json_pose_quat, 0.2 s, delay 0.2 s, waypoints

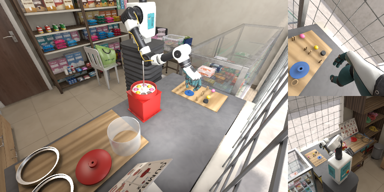R 588 -261 126, -1 -6 -100, 100 3 -2, 33, tips 14 23 125, 24 71 126, 7 71 125, -10 40 66, -21 39 60. Base. Camera 804 -960 584, -52 60 -61, 77 64 -3
{"arm": {"position": [0.588, -0.261, 0.126], "rotation": [0.016, 0.695, 0.719, -0.026], "gripper": 0.033, "thumb": [0.014, 0.023, 0.125], "index": [0.024, 0.071, 0.126], "middle": [0.007, 0.071, 0.125], "ring": [-0.010, 0.040, 0.066], "little": [-0.021, 0.039, 0.060]}, "base": [0.000, 0.000, 0.000]}

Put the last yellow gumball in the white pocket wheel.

{"arm": {"position": [0.651, -0.181, 0.086], "rotation": [-0.002, 0.686, 0.728, -0.004], "thumb": [0.015, 0.023, 0.125], "little": [-0.021, 0.039, 0.059]}, "base": [0.001, 0.000, 0.000]}
